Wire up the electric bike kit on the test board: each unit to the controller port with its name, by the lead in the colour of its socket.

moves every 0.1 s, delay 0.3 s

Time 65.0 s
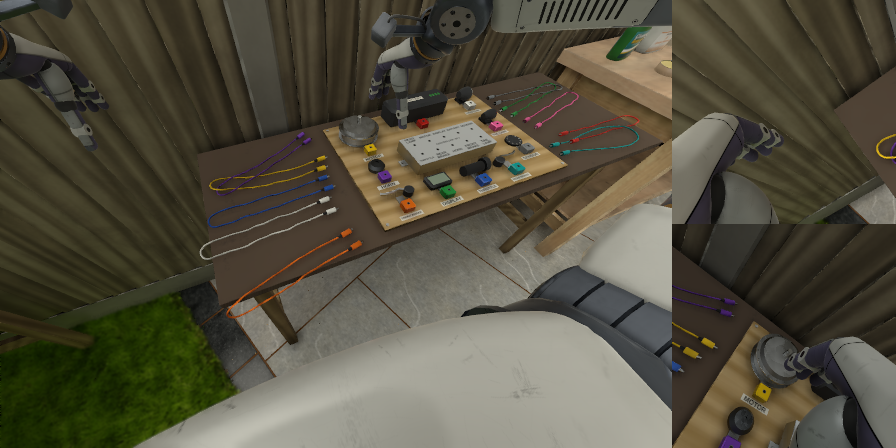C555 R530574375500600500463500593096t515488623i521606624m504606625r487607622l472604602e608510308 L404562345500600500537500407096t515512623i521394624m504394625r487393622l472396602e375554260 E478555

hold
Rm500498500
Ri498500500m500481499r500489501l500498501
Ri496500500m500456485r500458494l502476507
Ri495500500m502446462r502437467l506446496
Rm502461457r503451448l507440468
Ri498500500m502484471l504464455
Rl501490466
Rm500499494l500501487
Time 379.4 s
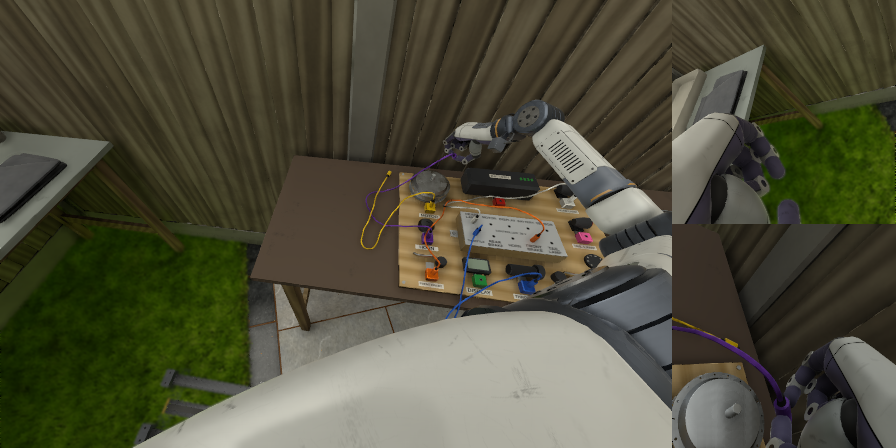C555 R591627395493599509438488577001t518536606i518559608m506545563r490543556l478542551e622583293 L361585267500600500537500407010t517471607i518435608m506457574r490460566l479460559e379585179 E478555

R542508458488506513500
R543509458488506513500
R541510459488505513500
R540513460488506513500e502502488
R536516463488506513500e502500494
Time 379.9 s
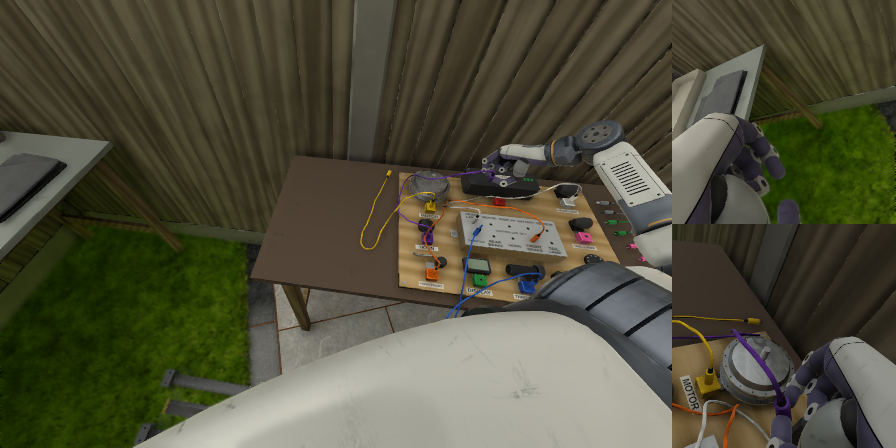C555 R611628374470595493449490585001t518536606i518559609m506545563r490543556l478542551e627585278 L361585267500600500537500407010t517471607i518435608m506457574r490460566l479460559e379585179 E478555

R531524468488506513500t503526480i507473478
R525528474489505513500t502523484i506476482r500501499l500500499
R518527482490504511500t501521485i505477483
R512522489492503508500t500518489i504480487m500501499r500501499
R506514494495502504500t500513492i504484490
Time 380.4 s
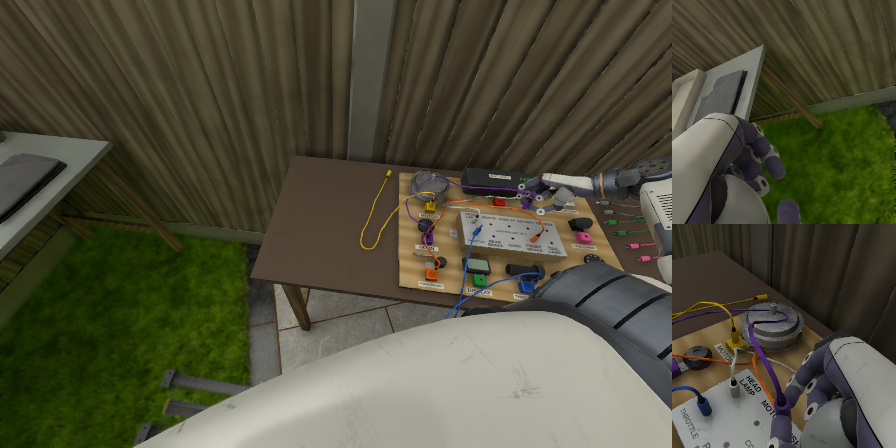C555 R628635355448583480459497591001t518536606i518559609m506545563r490543556l478542551e628587273 L361585267500600500537500407010t517471607i518435608m506457574r490460566l479460559e379585179 E478555

Rt501515491i503484490
Rt502517490i504483489r500499500
Rt502520488i504480487m500499501
Rt502523485i505478484l501500501
R496505498501499499500t503526481i506474480
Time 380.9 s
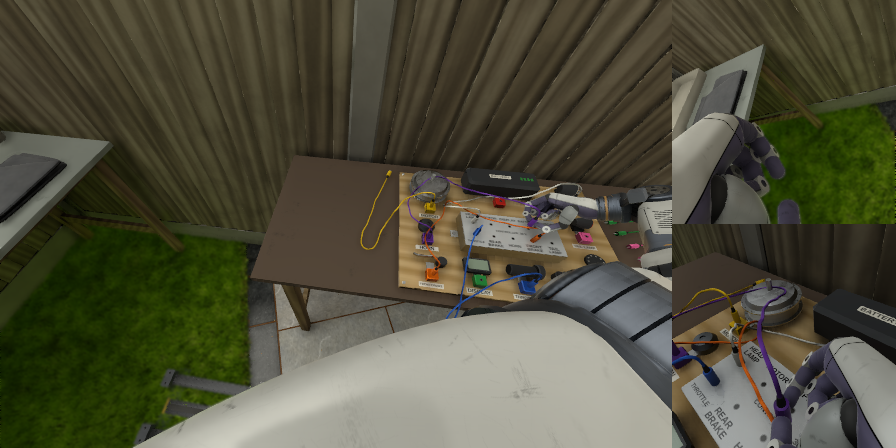C555 R633643349437573474464502593002t518535606i518558609m506546562r490544555l477542550e625588280 L361585267500600500537500407010t517471607i518435608m506457574r490460566l479460559e379585179 E478555

R488512495503496497500t503528478i506472477
R484519491504495496500t504529477i507472476
R484521491504495496500
R489519494503497498500
R494515498502498499500
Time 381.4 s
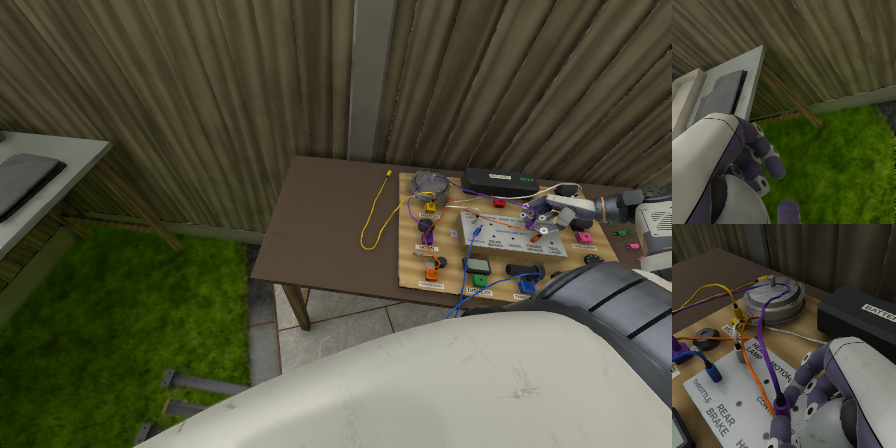C555 R632645348439575474462502592001t519536607i518559609m506545563r490543555l478542551e625590277 L361585267500600500537500407010t517471607i518435608m506457574r490460566l479460559e379585179 E478555

R499510500t503526480i507473479m500501499
R501507500t502523484i505476483m500501498r500501499l500501499
R502506499t501519488i505480487l500501498
Rt501520487l500500499
Rt501523485i505477484m500500501l501499500
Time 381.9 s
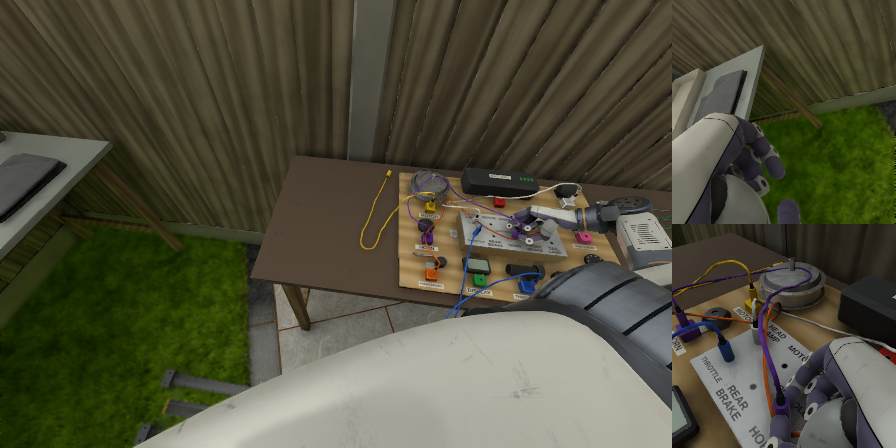C555 R627653346444578474457500590001t519536607i518559609m506545562r490543555l478542551e624594274 L361585267500600500537500407010t517471607i518435608m506457574r490460566l479460559e379585179 E478555

Rt502525482i506475481r500500501l501499501
Rt502528479i507473478
Rt503530476i507471475
Rm500499501
hold
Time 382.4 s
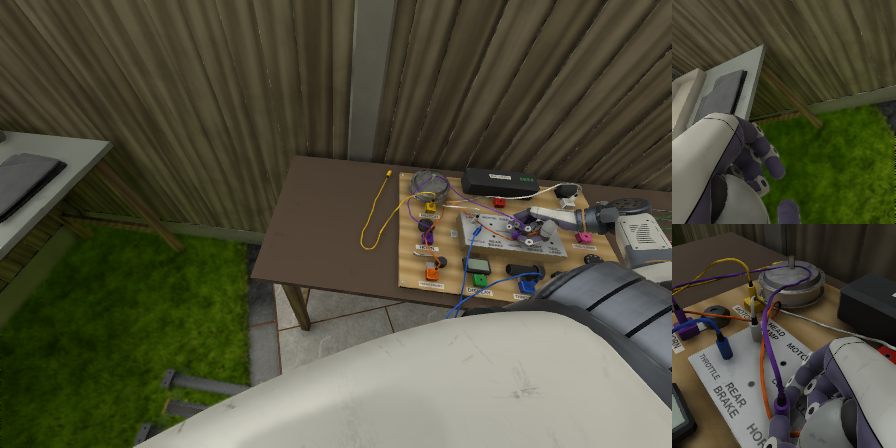C555 R628654346444579474457499590001t520536607i518558609m506546562r490544555l478542550e623594275 L361585267500600500537500407010t517471607i518435608m506457574r490460566l479460559e379585179 E478555

R501503499501500501500
R501504499502500501500
R501505499502502501500
R501506499502504501500
R501507499501506501500
R501508499501507501500
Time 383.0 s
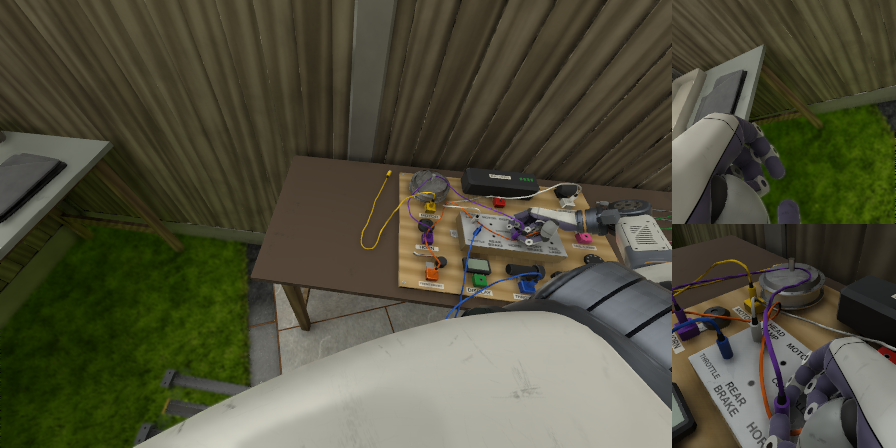C555 R628654346443579475457497590000t520537607i518559609m506545563r490544555l478542550e623594275 L361585267500600500537500407010t517471607i518435608m506457574r490460566l479460559e380585179 E478555

R501509499500509501500
R501509499500510500500
R501509499499511500500e500504479
R500509499499510500500
R500507499499507500500
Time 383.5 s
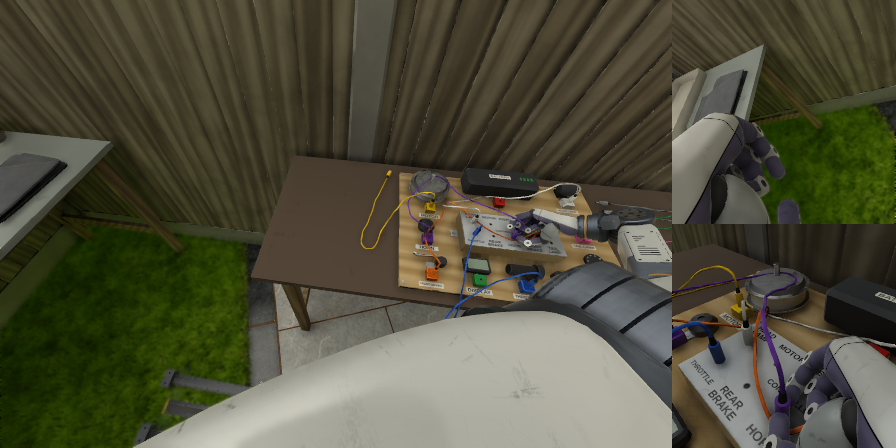C555 R628654346440578484468494594000t521537607i518560609m506545563r490544555l478542550e623597271 L361585267500600500537500407010t517471607i518435608m506457574r490460566l479460559e380585180 E478555

hold
hold
hold
R500504500t501526481i506473479
R500502500t500522484i505476483m500501499
R500501500t499518488i504479487
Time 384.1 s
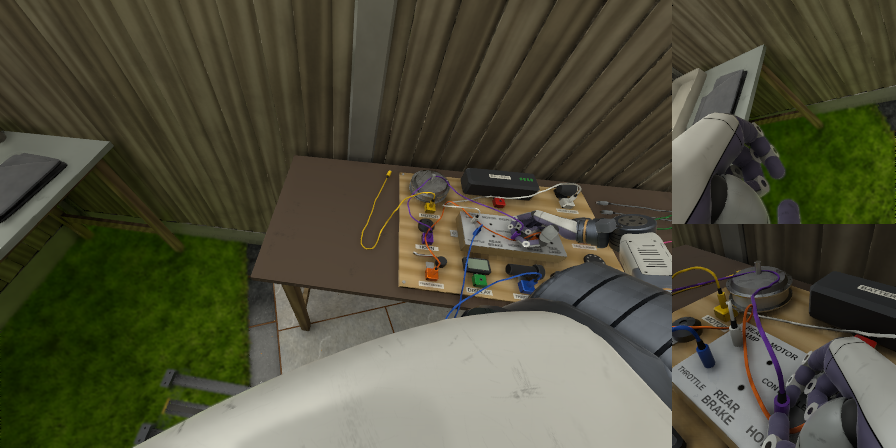C555 R628655346439579490477495597000t521537607i518559609m506545563r490544556l478542550e623597264 L361585267500600500537500407010t517471607i518435608m506457574r490460566l479460559e380585180 E478555

R500500500t498514491i503483490
Rt498512493i502486492
Rt498511494i502487493
Rt499509495i498490494
Rt499508496i495493495
Ri500491495m500499501
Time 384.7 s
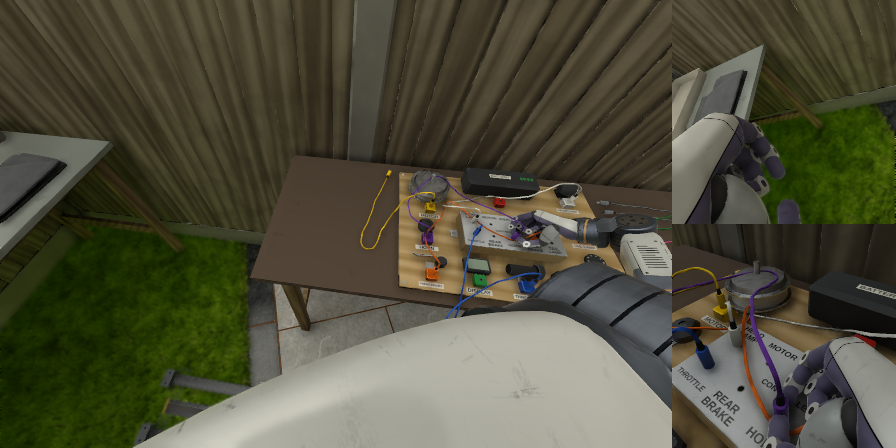C555 R628655346439578490478496597001t520535607i522557609m506546562r490544556l478542550e623597262 L361585267500600500537500407010t517471607i518435608m506457574r490460566l479460559e379585179 E478555

R501501499t501509496
hold
Rr500499500
R501500499
R501499499t501508496
hold
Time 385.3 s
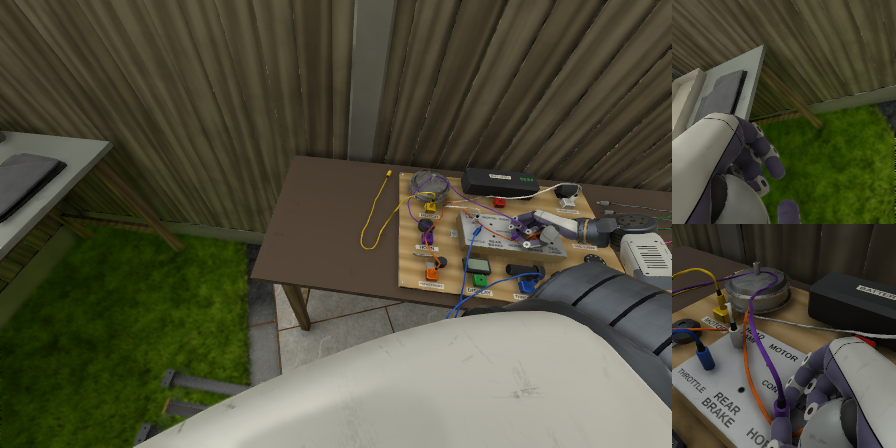C555 R628655346439578490478495597001t518535607i518558609m506545563r490544556l478542550e623597262 L361585267500600500537500407010t517471607i518435608m506457574r490460566l479460559e379585179 E478555

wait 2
R501500499t500507496i501492495m500500501r500500501l500500501
Rt500503498i500497497m500499505r500500503l501498502
Rt500498499i500503498m500499509r500496506l501498504
R502498499t500496500i500504498m500501507r500497508l501498505
R509491500500500501500i500504499m500500502l500499504
R515482502500500502500t500496501m500500502r500500504
R518472506502499501500m500500502l500500502
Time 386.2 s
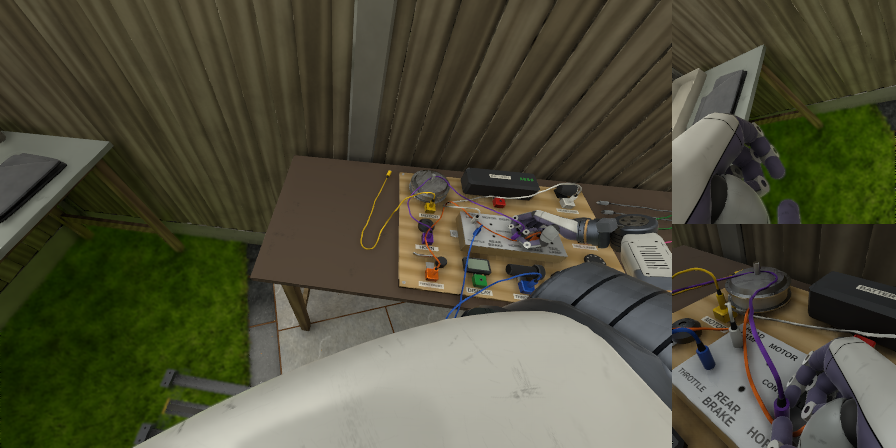C555 R628655345439578490478495597002t518534606i518560608m506544570r490541561l479540554e623597262 L361585267500600500537500407010t517471607i518435608m506457574r490460566l479460559e379585179 E478555

R515466508503496498500m500500503
R506464511506493493500i500499500l500500502
R494465514509490489500t500500499
R482471518511489487500t500501499e506489494
R473476523511489486500
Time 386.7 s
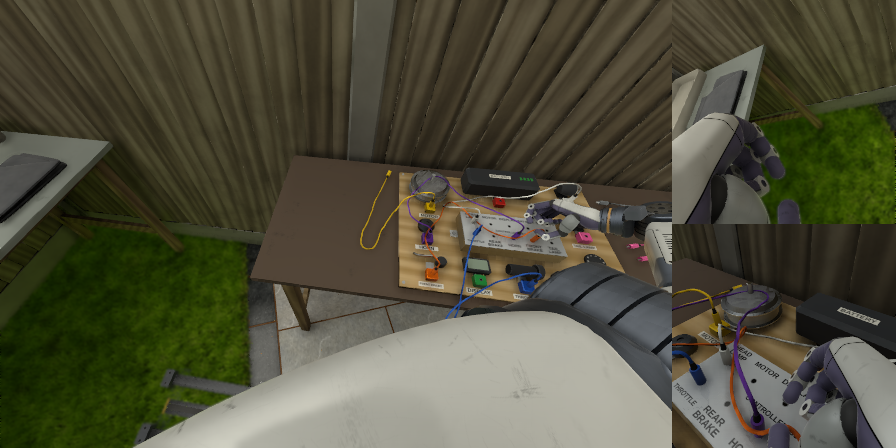C555 R634643348439579490475493597009t518530607i518563608m507544573r490540566l478539558e626593265 L361585267500600500537500407010t517471607i518435608m506457574r490460566l479460559e379585179 E478555

R465482529511490486500t500501500l501500501
R459487534510490487500t500501500
R455490537510490488500
R454492538510490488500e500493522
R454494538510491488500e500490525
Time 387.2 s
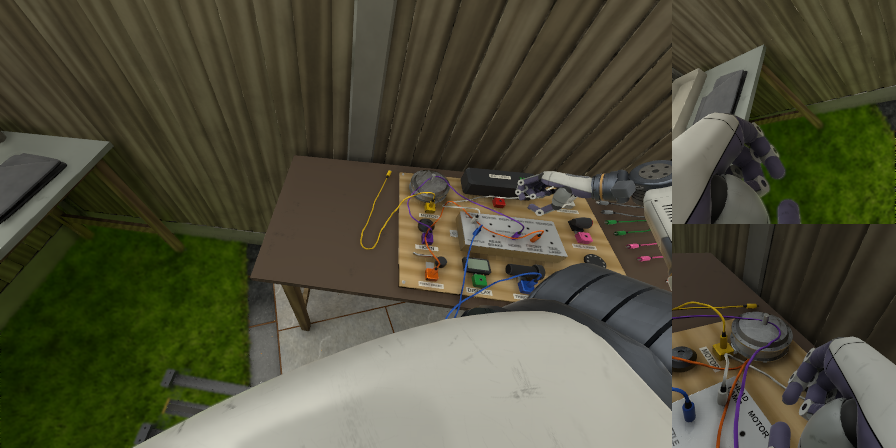C555 R624631359461592497456484588008t518531606i518562608m507544574r490540566l479539559e628588264 L361585267500600500537500407010t517471607i518435608m506457574r490460566l479460559e379585179 E478555

R455495538510491488500e500487528
R455496538510491489500
R454498538510491489500
R455500538509491489500
R456503538509491489500
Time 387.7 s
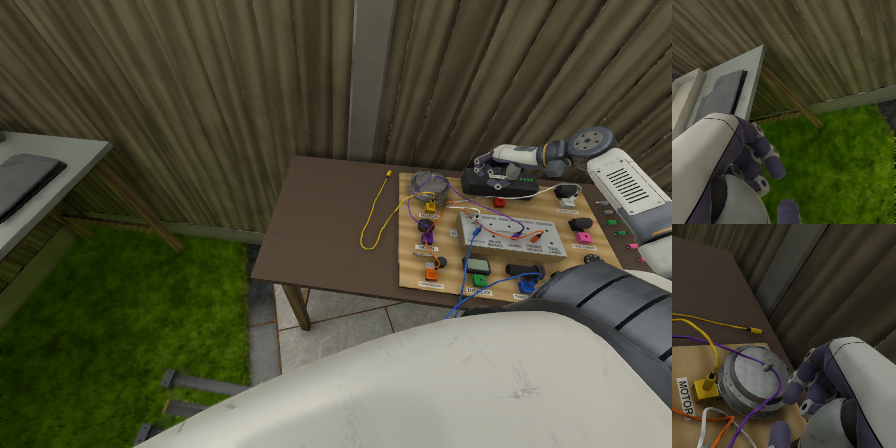C555 R602628378480598507438482577007t518531606i518562608m507544574r490540566l479539560e628584276 L361585267500600500537500407010t517471607i518435608m506457574r490460566l479460559e379585179 E478555

R456505538509492489500
R455507538510492489500
R454507538510491489500
R456508537509491489500
R457511535509492489500
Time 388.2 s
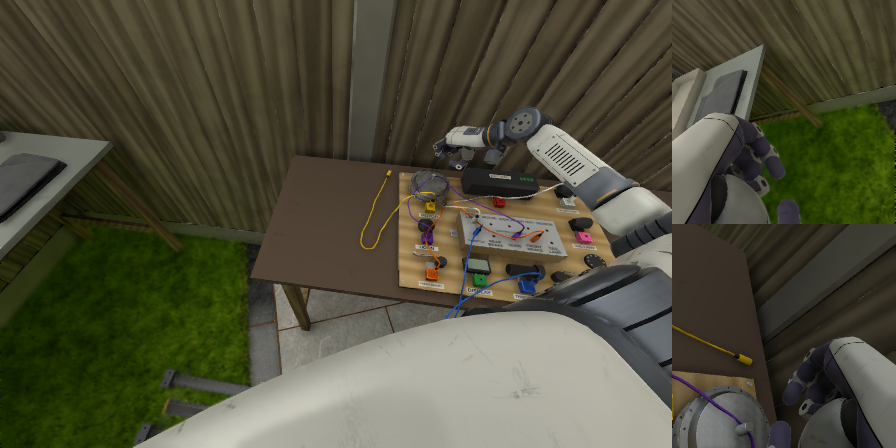C555 R581629397498598520424485564007t518531606i518562608m507544574r490540566l479539560e623581294 L361584267500600500537500407010t517471607i518435608m506457574r490460566l479460559e379585179 E478555

R460516532509492489500
R466523527508492490500
R472530523508492491500
R479536517507494492500
R485540512506495492500
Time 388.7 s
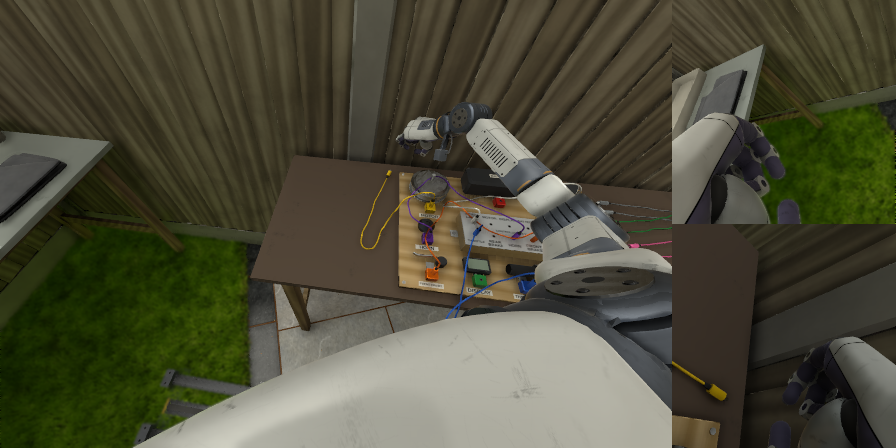C555 R561634415512593535414492550007t518531606i518562608m507544574r490540566l479539560e605592310 L361585267500600500537500407010t517471607i518435608m506457574r490460566l479460559e379585179 E478555

R490536508505496494500
R493528506504496495500
R496516503
R498507501
hold
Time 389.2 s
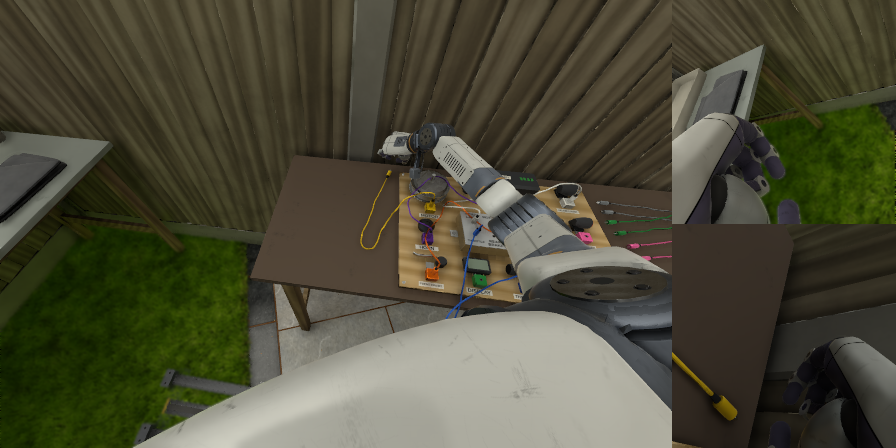C555 R552651423519587545409499541007t518531606i518562608m507544574r490540566l479539560e591598316 L361585267500600500537500407010t517471607i518435608m506457574r490460566l479460559e379585179 E478555

hold
hold
R500504500504500499500t500498500i500502500
R500510500509501497500
R499516500513501494500
R499517501515501493500
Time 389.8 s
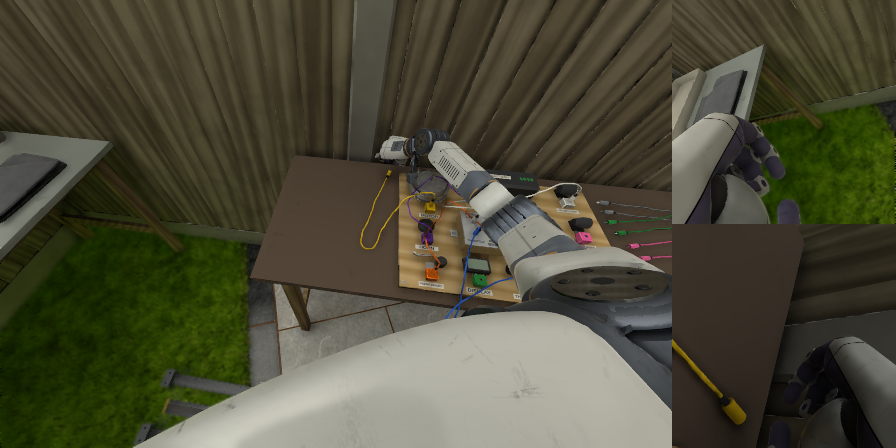C555 R552654424520586547408500539007t518531606i518562608m507544574r490540566l479539560e588600317 L361585267500600500537500407010t517471607i518435608m506457574r490460566l479460559e379585179 E478555

R498518501516501493500
R498518501515501494500
R498517500511501495500
R498516500507501497500
R497512501
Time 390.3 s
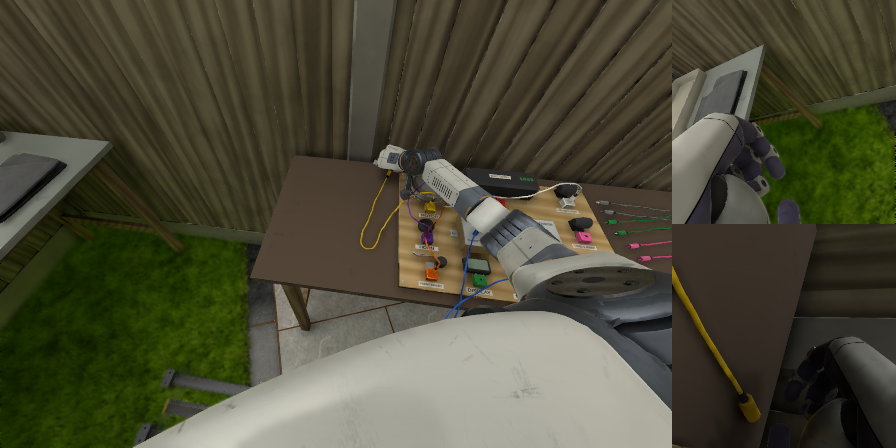C555 R552661425528573563409500541010t518529606i518564608m507544574r490540566l479539560e588606312 L361584267500600500537500407010t517471607i518435608m506457574r490460566l479460559e379585179 E478555

R496510502
R496507502
R498507501
Ri499500500
R500504500
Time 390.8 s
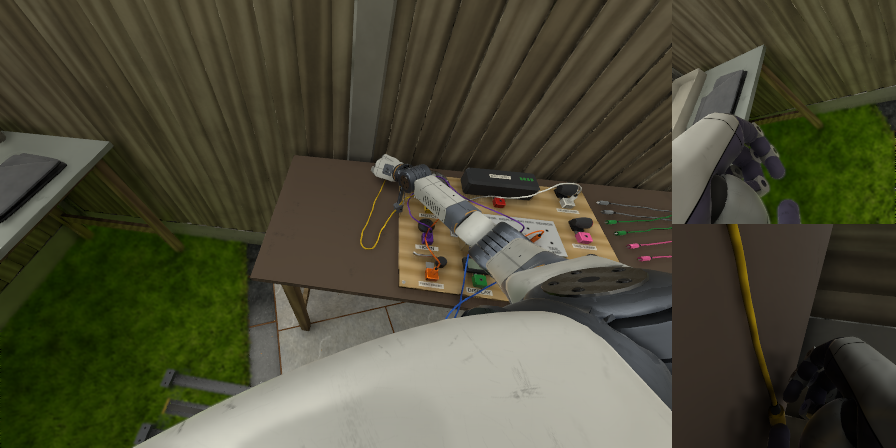C555 R550667425532564570409500542010t518529606i518564608m507544574r490540566l479539560e583610309 L361585267500600500537500407010t517471607i518435608m506457574r490460566l479460559e379585179 E478555

Rt501500501
R500504500i500501501
hold
Rt501505501i500496501
hold
Rt501504500i501495500
Rt501502500i501495500
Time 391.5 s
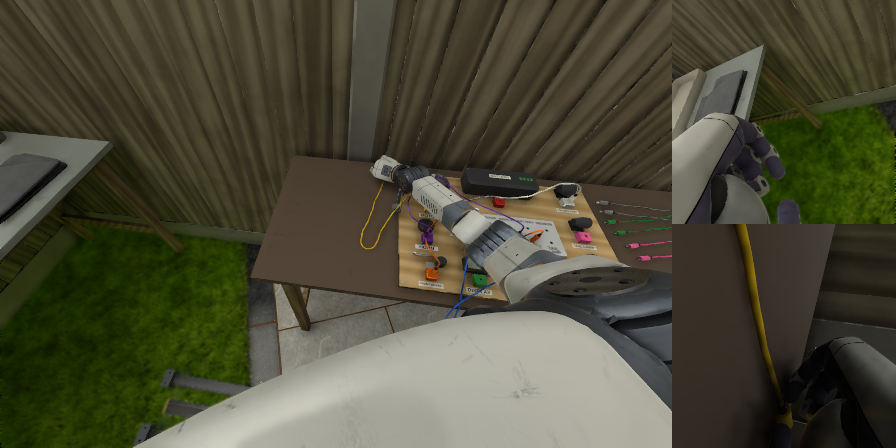C555 R550668426532564570409499542009t517530606i518564607m507544574r490540566l479539560e582610310 L361585267500600500537500407010t517471607i518435608m506457574r490460566l479460559e379585180 E478555

Rt501502500i501495500
Rt501498500i500499500
Rt502509495i502490494m500500499r500500499l500500499
Rt503520487i504481486m500500497r500500497l500500497
Rt504526481i506475480
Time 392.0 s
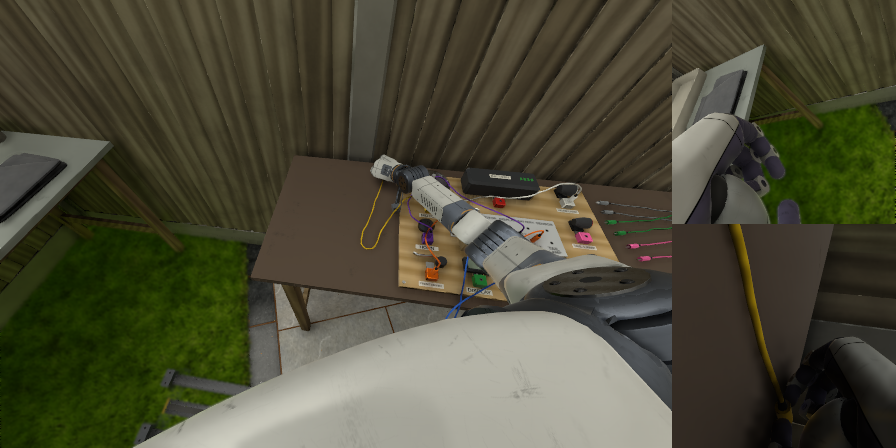C555 R549668426532564570409499542003t517534607i518560608m507544574r490540566l479539560e582610310 L361585267500600500537500407010t517471607i518435608m506457574r490460566l479460559e379585180 E478555

Rm500500497r500500497l501500497
R501503499t504527480i506473479m500500497r500500497
R501500499m500500497r500500497l501501498
R501495499t504526480m500500497r500500497l500500498
R501489500
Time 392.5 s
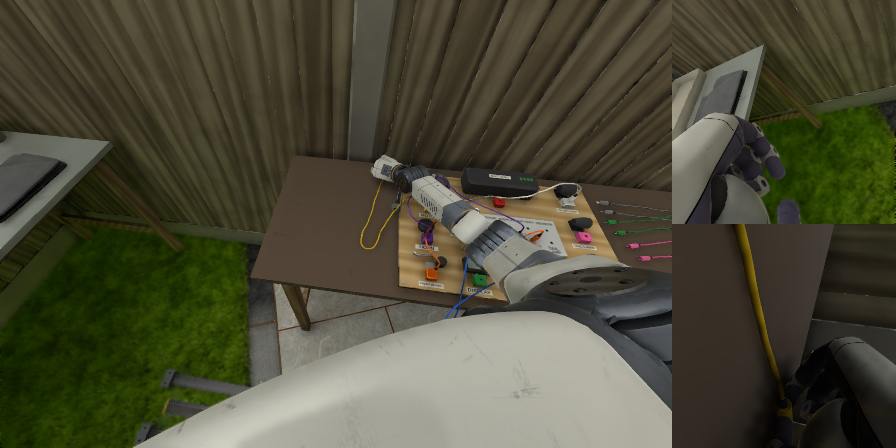C555 R550668426532564570409499542001t518536606i519559608m507544571r490540563l479539557e582610310 L361585267500600500537500407010t517471607i518435608m506457574r490460566l479460559e379585180 E478555

R501483500t503523483i506475481m500500497r500501497l500500498
R500480500t503519487i505478485m500500497l500501498
R500483500t502515490i504481488m500500497r500501497l500501498
Rt501511493i503485491m500500497l500501498
Rt500512492m500501498r499501498
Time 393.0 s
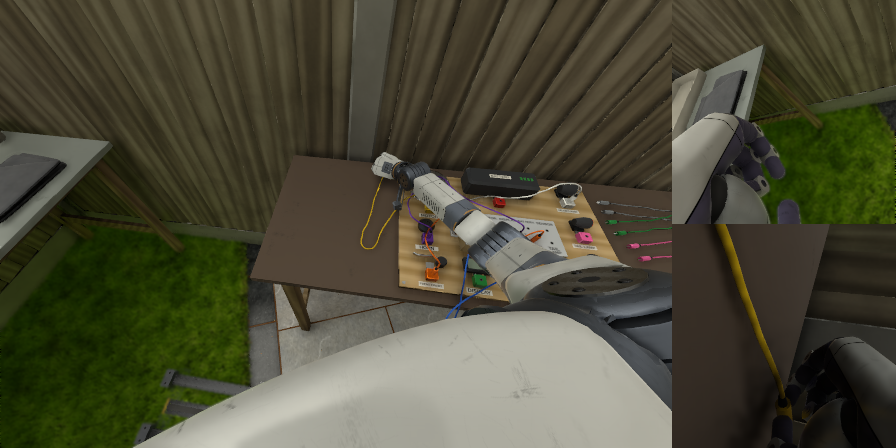C555 R550664425532564570409500542000t518536606i518559608m507544566r490540559l479539553e584610309 L361584267500600500537500407010t517471607i518435608m506457574r490460566l479460559e379585179 E478555

hold
Rr499502500l500501500
hold
R500497499
R503485498497502503500
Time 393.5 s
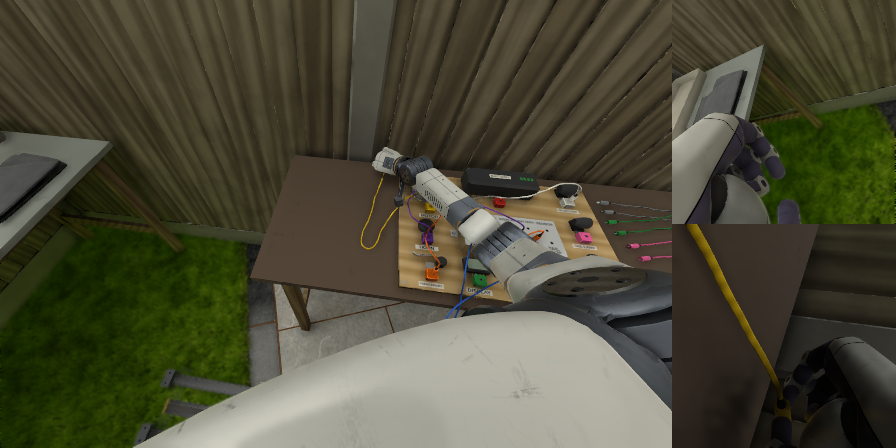C555 R550660426532564570409500542001t518535606i520558608m507545562r490542556l478541551e585610309 L361584267500600500537500407010t517471607i518435608m506457574r490460566l479460559e379585179 E478555

R507470496494504507500
R511455493490505511500
R513448490488506513500
R517449487487507514500t502514493i502485490m500500501
R521456484486507515500t502517490i502482487
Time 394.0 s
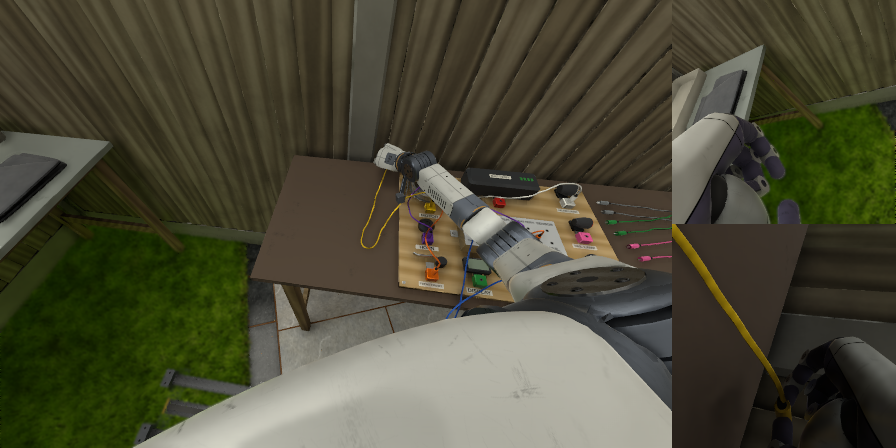C555 R551655425531568567410498544001t517535606i520558608m507545562r490543556l478542551e588608308 L361585267500600500537500407010t517471607i518435608m506457574r490460566l479460559e379585179 E478555

R527467479485507515500t503520488i504480485
R531475476486507515500t503523485i505478483
R534484472486507515500t504525483i506476480
R537489471486507515500t504527480i506474477e527488480
R539493470485507515500
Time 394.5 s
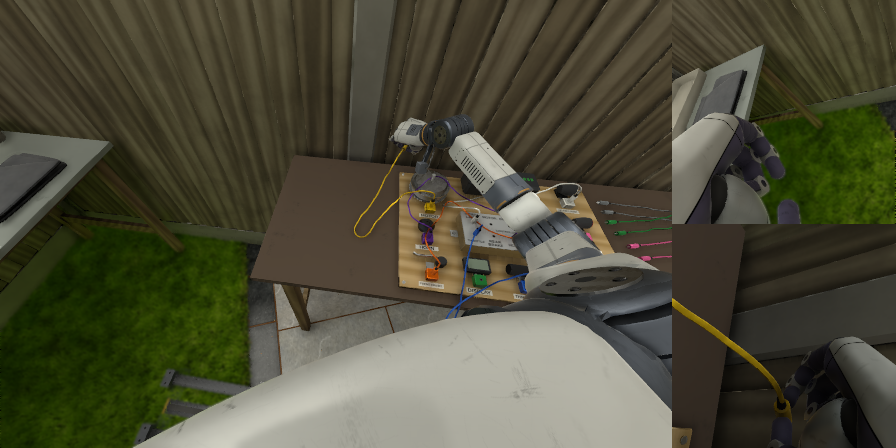C555 R560633417519586547418488556002t518535606i519558608m507545563r490543556l478542551e601599307 L361585267500600500537500407010t517471607i518435608m506457574r490460566l479460559e379585179 E478555

R539495469486507514500
R539497469486507514500
R539499468486507514500t503526481i506475479
R540501468485507515500
R540503468486507514500t503527479i506474477
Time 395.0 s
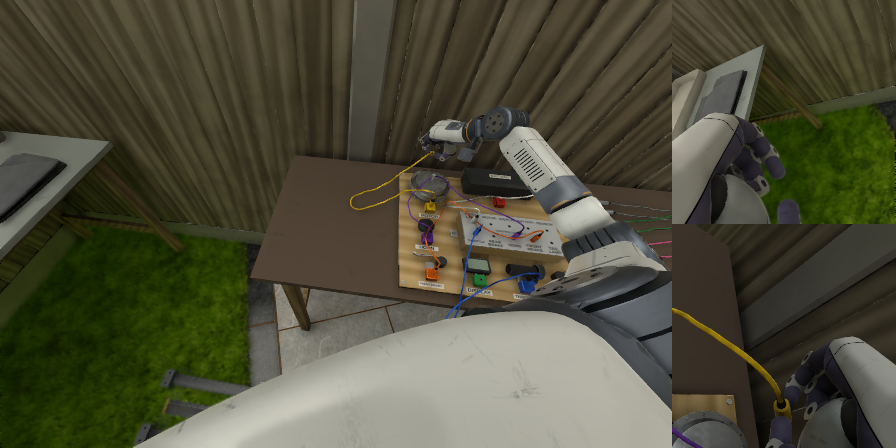C555 R577628401500597524429483568001t518535606i519558608m507545563r490543556l478542551e615593296 L361585267500600500537500407010t517471607i518435608m506457574r490460566l479460559e379585179 E478555

R541506468486507515500
R540508467486507514500
R541509467485507515500
R540510468485506514500
R538513469486506514500
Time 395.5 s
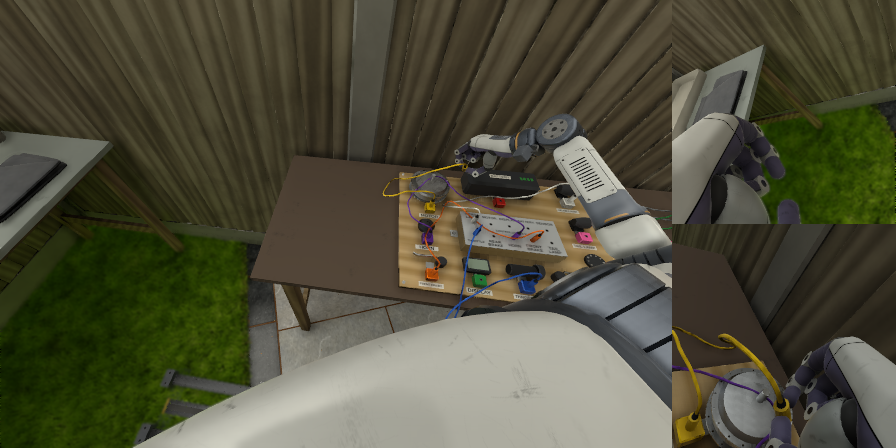C555 R595628385477597503442484580001t519535607i519558608m507545563r490543556l478542551e622591285 L361585267500600500537500407010t517471607i518435608m506457574r490460566l479460559e379585179 E478555

R537517470486507514500
R532524473486507514500
R527528478486506513500t502524483i505476481m500500499r500500499
R519528485489505511500t501520486i504479484m500501498r500501498l500501499
R512523490492504508500t500516490i503482488
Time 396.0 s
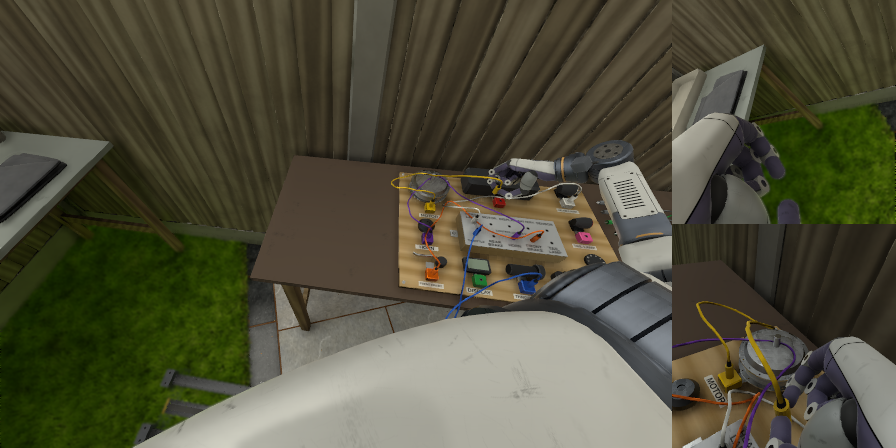C555 R614634368452587485455491589001t519535607i519558608m507545563r490543556l478542551e624592279 L361585267500600500537500407010t517471607i518435608m506457574r490460566l479460559e379585179 E478555

R506513495496502504500t500514491i503484489
R502505498t500512493i502486491
R500500500i502486490m500499501r500500501
Rl501499501
hold
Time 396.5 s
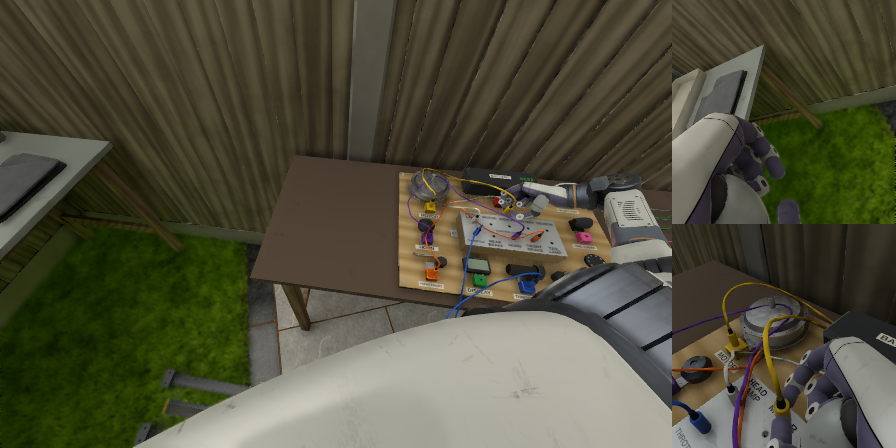C555 R622645360436573476464499593002t518535606i519558608m507546561r490544554l478543550e621594284 L361584267500600500537500407010t517471607i518435608m506457574r490460566l479460559e379585179 E478555

hold
hold
hold
hold
R494505498499496498500
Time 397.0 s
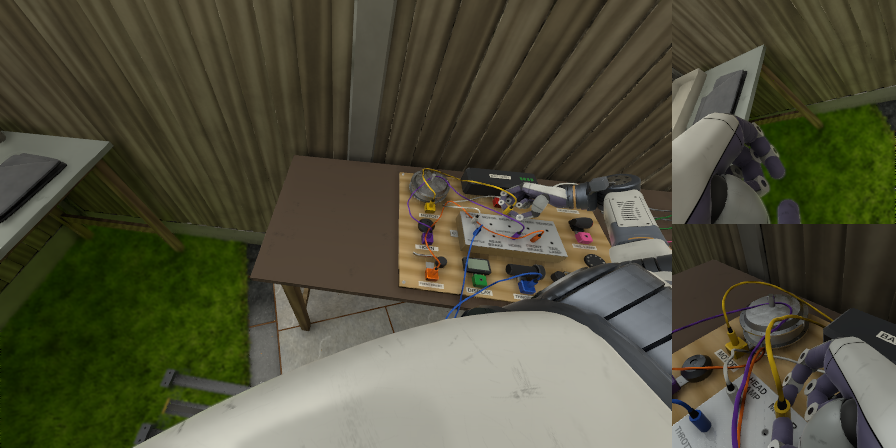C555 R622645360437574476464499593001t517535606i520558608m507545562r490544556l478542551e621594284 L361585267500600500537500407010t517471607i518435608m506457574r490460566l479460559e379585179 E478555

R488511496499491497500
R484514495500489496500
R486514496500491497500
R491513497500495498500
R496511498500498499500
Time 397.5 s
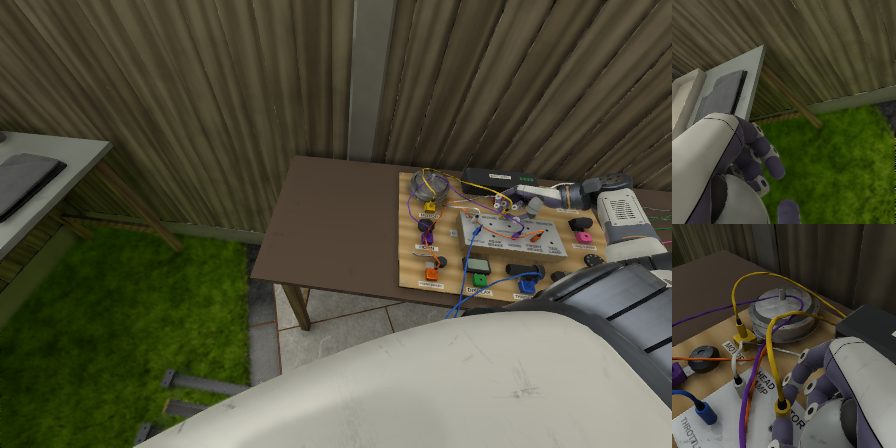C555 R619648359441575471457501590001t517535606i520558608m507545562r490544556l478542551e620594285 L361584267500600500537500407010t517471607i518435608m506457574r490460566l479460559e379585179 E478555

R500509499
R501507500
R501505500
Rt503515492i502483488m500500501
R500504499t503518490i502481486
